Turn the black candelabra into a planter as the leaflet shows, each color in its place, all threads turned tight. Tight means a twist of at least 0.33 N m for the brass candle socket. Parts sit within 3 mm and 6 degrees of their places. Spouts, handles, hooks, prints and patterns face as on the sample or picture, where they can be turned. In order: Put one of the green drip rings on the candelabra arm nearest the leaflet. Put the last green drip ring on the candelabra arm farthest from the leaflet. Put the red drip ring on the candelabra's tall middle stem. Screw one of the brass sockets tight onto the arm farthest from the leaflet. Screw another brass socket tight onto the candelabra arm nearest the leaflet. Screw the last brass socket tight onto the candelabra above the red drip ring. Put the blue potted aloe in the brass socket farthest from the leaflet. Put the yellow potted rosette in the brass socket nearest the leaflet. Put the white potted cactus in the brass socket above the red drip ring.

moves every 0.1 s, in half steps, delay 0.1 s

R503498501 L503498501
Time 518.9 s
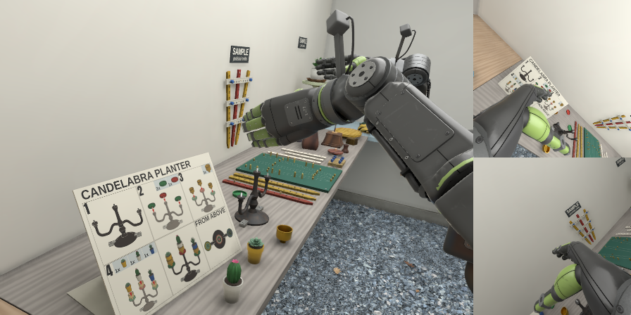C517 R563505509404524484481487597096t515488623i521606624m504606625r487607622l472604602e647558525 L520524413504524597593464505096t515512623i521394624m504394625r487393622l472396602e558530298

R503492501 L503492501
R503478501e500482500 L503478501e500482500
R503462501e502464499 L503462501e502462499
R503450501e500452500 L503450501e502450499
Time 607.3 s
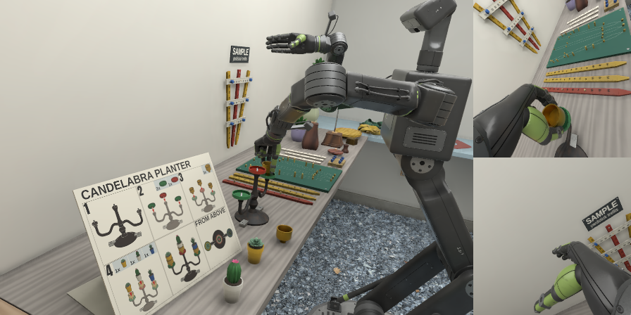C517 R537491598420524445441487580096t515488623i521606624m504606625r487607622l472604602e606543647 L537595553501600500520500402039t516483624i524429625m506429625r490459557l478459552e551514461

Re500502500 L504498499500558500500e500578490
L504498497500568500500t501473493m500512496r500498499e502592498
L504498497500574498500t500474494m500512497
L504498497500586498500t500480496i499509498m500509498
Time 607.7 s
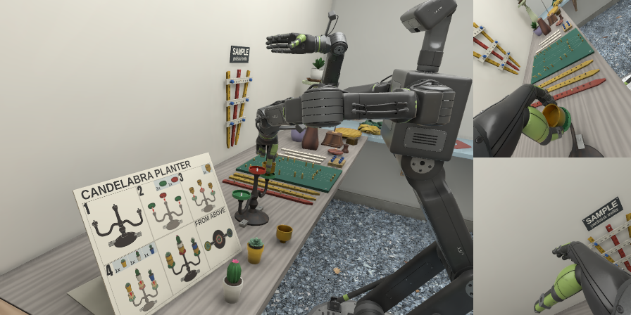C517 R537491597420524445441487580096t515488623i521606624m504606625r487607622l472604602e606543647 L537595553500600500476500403039t516483624i523429625m506429625r490457556l478458551e551526460

L504498497502602500500t500479496m500510497
L502498498502612500500i499510498
L502498498502614500500t501476495i499511498m499512497e489508614
L502496498502606500500t501473494i499513497m499513496
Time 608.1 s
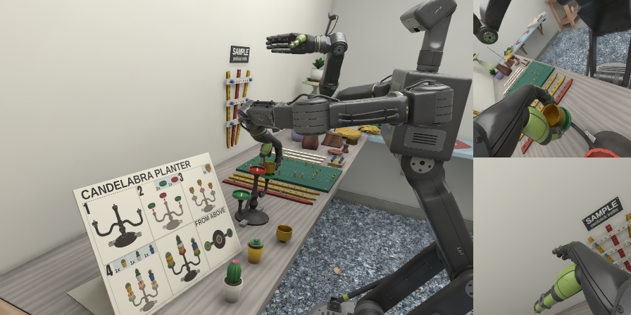C517 R537491597420524445441487580096t515488623i521606624m504606625r487607622l472604602e606543647 L537595553501600500417501445039t515483624i524429625m507428625r490457556l478458551e549534474

L502496498500592502500
L502496500498562502500e503490569
L502496500498528502500
hold
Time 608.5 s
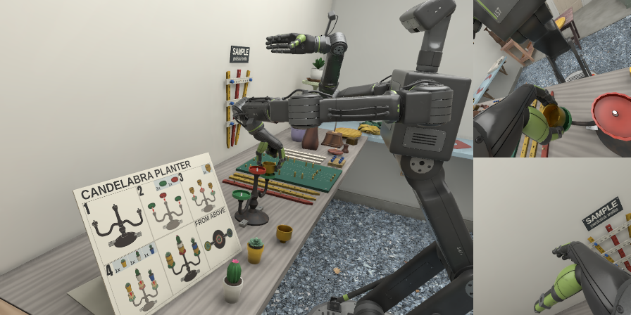C517 R537491598420524445441487580096t515488623i521606624m504606625r487607622l472604602e606543647 L537595553501600500400501498039t516483624i524429625m506429625r490457556l478458551e549534492

hold
L502496500500496502500t500475494i498511497m500512496
L502496500500492502500t500489499i499505499m500505499
L502496500498488500500t500501500i500499500m500499500
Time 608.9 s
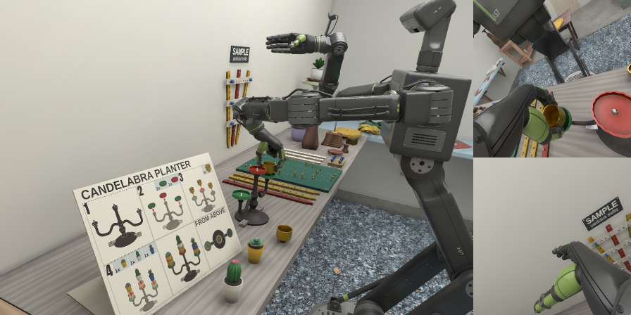C517 R537491598420524445441487580096t515488623i521606624m504606625r487607622l472604602e606543647 L537595553501600501400501497039t515483624i524429625m506429625r490457556l478458551e549533493

L502496500498478500500t501503500i500497500m500498500
L502498500500456502500t501504500i500495500m500496500
L502500498500434502500t500507500i500489500m500490500r500501502l500501501
L501500496498412500500t499505500i500491500m500491500r500502506l501502505e502500414
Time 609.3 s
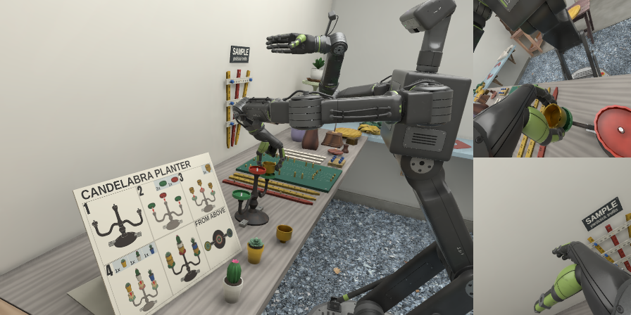C517 R537491598420524445441487580096t515488623i521606624m504606625r487607622l472604602e606543647 L537595553500600500404500473047t516487624i524425625m506425626r490457556l478458551e548534488

L500498498498396500500t499500500m500494500r500502504l500502504
L500498498498390502500i499499500r500503504l501502506e512486402
L502500500500394502500r500502504
L502498500500408502500l501501504e511460439
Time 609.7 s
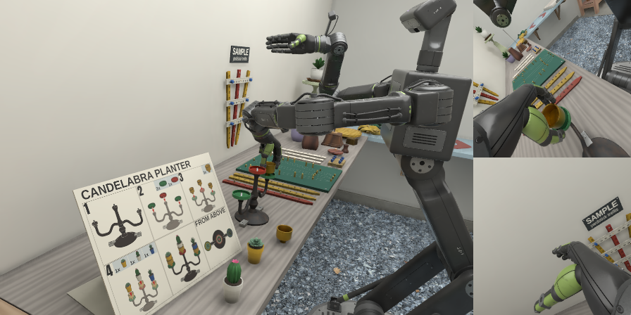C517 R537491597420524445441487580096t515488623i521606624m504606625r487607622l472604602e606543648 L536595553500600499448499414056t515489625i524418625m506418626r490460561l478461556e550533468

L500500500500424502500
L500498500500432502500r500500502e503450481
L500498502500438500500
L500496500500442500500r500499501e499456504
